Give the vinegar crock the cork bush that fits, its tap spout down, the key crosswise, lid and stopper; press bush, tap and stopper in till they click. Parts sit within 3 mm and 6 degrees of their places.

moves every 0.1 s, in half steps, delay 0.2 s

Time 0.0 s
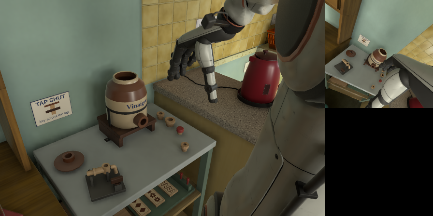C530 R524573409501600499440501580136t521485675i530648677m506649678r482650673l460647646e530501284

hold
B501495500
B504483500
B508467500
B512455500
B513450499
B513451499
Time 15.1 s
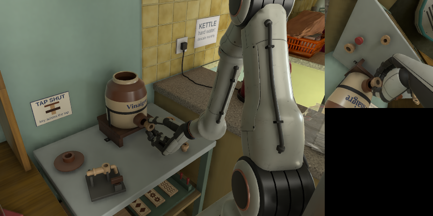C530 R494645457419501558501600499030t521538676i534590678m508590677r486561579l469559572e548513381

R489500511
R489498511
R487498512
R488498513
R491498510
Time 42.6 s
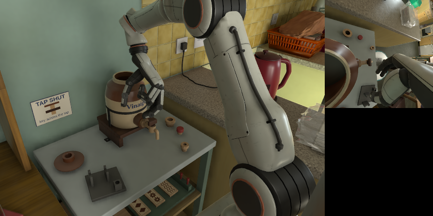C530 R477613445453579461587549495065t521523677i534609678m509610678r486557593l469556584e527517379

R448480482509450538500
R446488483510448535500
R446494483511450534500
R447502485511450534500
R447510487511448534500
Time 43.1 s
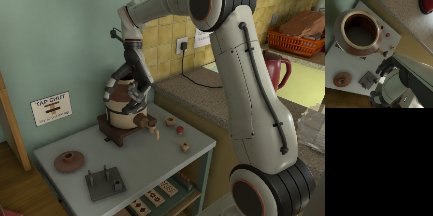C530 R464608439452567443561572533065t521523677i534609678m509610678r486557593l469556584e528514375

R448518488513450532500
R450522488515450533500
R451526490518450534500
R453532491519452531500
R454536493523452530500
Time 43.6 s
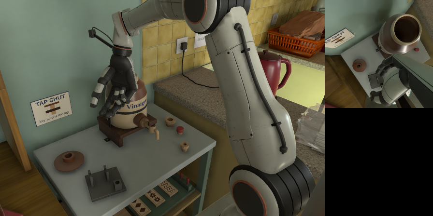C530 R450612435466561429513578561065t521523677i534609678m509610678r486557593l469556584e525516376

R456538492525454531500
R458540491527454530500
R460542490529454529500
R460544492532454526500
R462548491536456525500
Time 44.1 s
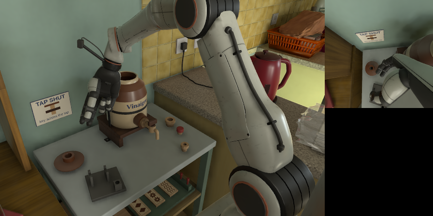C530 R437624433484571431456558569065t521523677i534609678m509610678r486557593l469556584e521519378

R462548491539458523500
R464550491540458520500
R466552490543458517500
R468556489545458515500
R470554488547460509500
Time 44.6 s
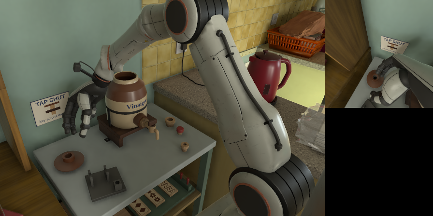C530 R427638432494589455420523555065t521523677i534609678m509610678r486557593l469556584e516521378

R470556488547462505500
R472550490542466503500
R479542491535472501500
R487528494528480500500
R493518494518486497500
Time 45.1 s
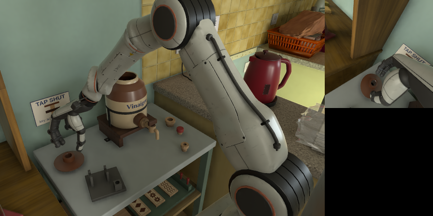C530 R419652432500599489405503531065t521523677i534609678m509610678r486557593l469556584e510523376

R497508497508492499500
R500502500503498501500
hold
hold
R502516499t500503500i500498500m500497500
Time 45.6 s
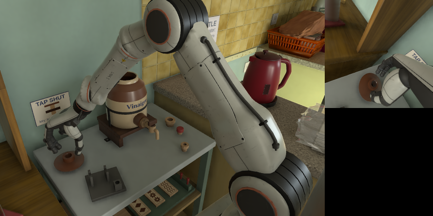C530 R418655432501600501403501522065t521523677i534609678m509610678r486557593l469556584e508524375

R502534499t500505500i500496500m500495500
R502536499t500505500m500495500
R502522499t500504500i500496500m500495500
R502510499t500504500i500496500m500495500
Rt500504500i500496500m500495500
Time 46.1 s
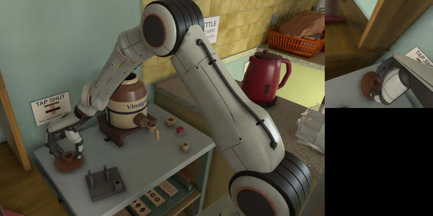C530 R418662432501600500403501522054t521529677i534605678m509604678r486557593l469556584e506527377

Rt500504500i500496500m500495500
Rt500504500i500496500m500495500
Rt500504500i500496500m500495500
Rt500504500i500497500m500495500
Rt500504500i500497501m500495500
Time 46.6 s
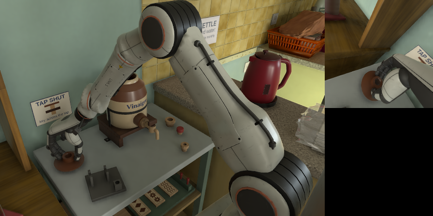C530 R418663432501600500403501522041t522535677i534598678m509595678r486557593l469556584e506528377

Rt500499500i500497501m500500499
Rt500499500i500495500m500501499
Ri500493500
R502490499t500502500i499498500
R502482499t500511498i499496498m500496499r500500498l501500499
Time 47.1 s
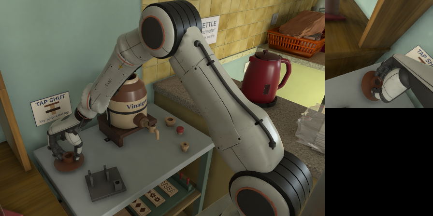C530 R418662432501600500403501522038t521534677i534592679m509595678r486557593l469556584e506528377

R502464499t501519496i498493497m500492498r500500496l501501496
R502452499t502524494i498489497m500490497r500500496
R502462499t502523494i498488497m499489496r500500496l501501496
R504488499t501513496i499492498m499493498r500500496l501501497
Rt500507498i500494499m500495499r500501496l501501497
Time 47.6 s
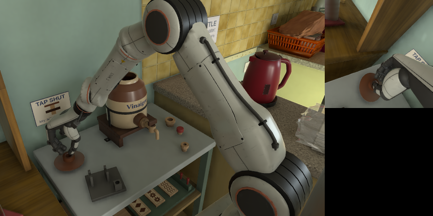C530 R418655432501600501403500522002t523559671i532581675m508584674r486557588l470557579e508524375

Rt498486506i502505503m501503504r500500506l500498506
Rt498487506i502505503m501503504
Rt499492504i501502502m500500503
Rt500502501i500497501m500496501
Rt500504500i500496500m500495500
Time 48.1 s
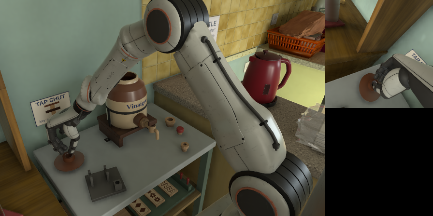C530 R418655432501600500403501522013t521550676i534584678m509584678r486557593l470555584e508524375

Rt500504500i500495500m500495500
Rt500504500i500495500m500494500
Ri500495500m500495500
R501494502t500494501i500506500m500507500
R499486509t500487500i500511499m500514499
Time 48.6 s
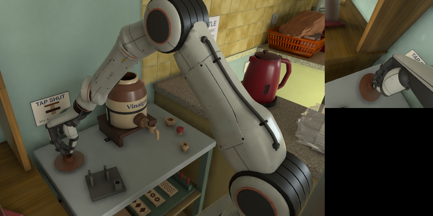C530 R418655432501600500403501522000t522556676i534576678m509575678r486557593l470555585e508524375

R500486511t500483500i500515500m500516499
R504500500t500483500i500516500m500518500
R507512491t500483500i500519501m500518501
Rt500485500i500517500m500515501
R502500499t500491500
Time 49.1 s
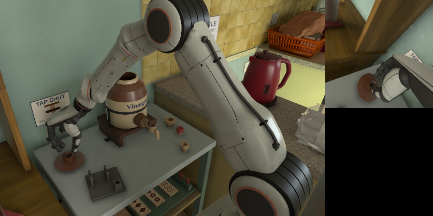C530 R418655433501600500403501522052t521530677i534602678m509604678r486557593l470555585e508524375

hold
hold
R502498499
R502508499
R501526497
R501534497
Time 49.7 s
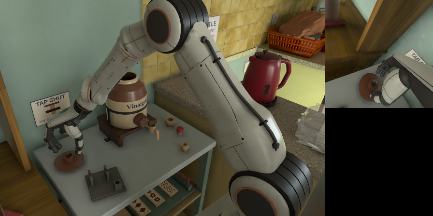C530 R418655433501600501403501522064t521524677i534609678m509609678r486557593l470555585e508524375

R502526499
R502514499
hold
R502498499
hold
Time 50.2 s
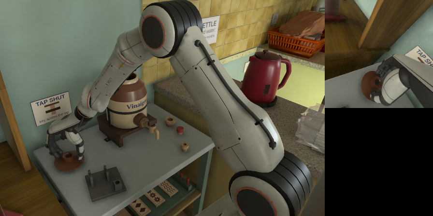C530 R418662432501600500403501522064t521524677i534609678m509609678r486557593l470555585e506527377

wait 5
R503498501t500507500i500495500m500494500
hold
R503500501t500506500i500495500m500494500
Rt500504500i500495500m500494500
Rt500504500i500495500m500494500
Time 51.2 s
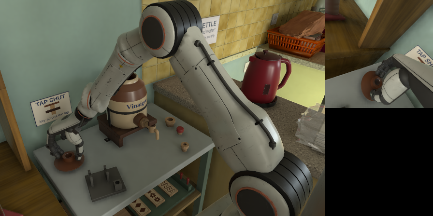C530 R418662433501600500403501522052t522530677i534604678m509603678r486557593l470555585e506528377

Rt500504500i500495500m500494500
Rt500504500i500495500m500494500
Rt500505500i500495500m500494500
Rt500505500i500495500m500494500
Rt499500500i500495500m500499499
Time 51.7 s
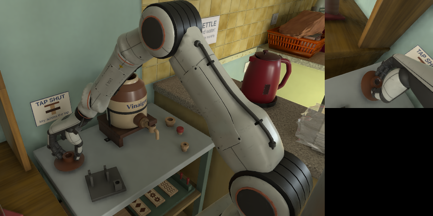C530 R418662433501600500403501522039t522535677i534597678m509594678r486557593l470555585e506528377

Rt500503499i500499500m500497499
R504498499t500512497i499497499m500493497r499500498l500501498
R504492499t502522494i499493497m499489496r500500496l501500496
R502482499t502527493i499489497m499487495r500500496l501501496
R500464500r500500496l501501496
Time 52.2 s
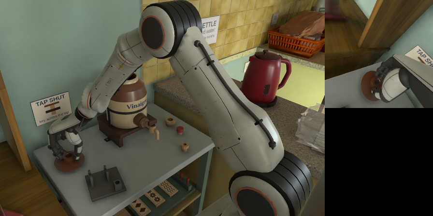C530 R418662433501600500403501522034t522537676i533594678m509593678r486557591l470556583e506527377

R502450499i498489497m500486495r500500496l501501496
R502460499t502524493i498488497r500501496
R503480501r500501496l500501497
Rr499501496l500501497
hold
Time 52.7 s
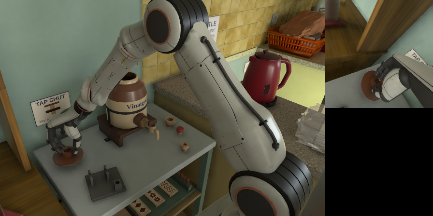C530 R418655433501600501403501523033t522539676i534594678m509593678r486557585l470557577e508524375

R503492501r499501497l500501497
R509476505
R514454514
R522426523498498501500r500502499l500501499
R528408532
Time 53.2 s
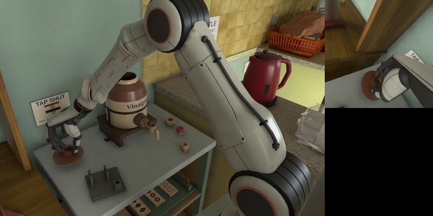C530 R419651434501600501403501523033t522538676i534594678m509592679r486558581l469559573e510522374

R533392539500498500500
R538388541500498500500r500502499
R542382546500498500500
R545386547497496499500
R546388551497496499500
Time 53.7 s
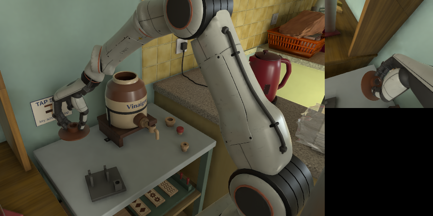C530 R426627443500600501402500521033t522538676i534594678m509592679r486561580l469560572e521514371

R549392554499496498500
R555396556499496498500
R560402560498496501500
R568414568498496501500
R573428574499496498500
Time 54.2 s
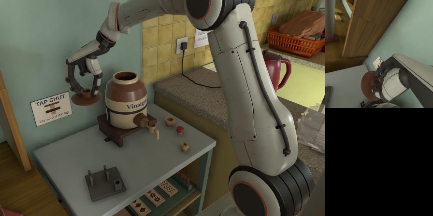C530 R441596459500600500401500517033t522538676i534594678m509592679r486561579l469560572e528512373

R580450582499496498500
R585474584498496501500
R578500577498496501500
R562516564
R541518544
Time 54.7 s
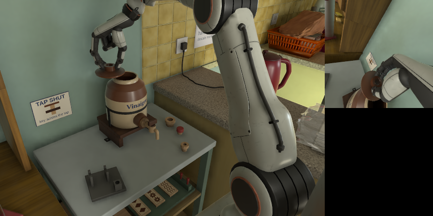C530 R461586481499600499401500513033t522538676i534594678m509592679r486561579l469560572e533519386

R526512526
R512504508
hold
hold
hold
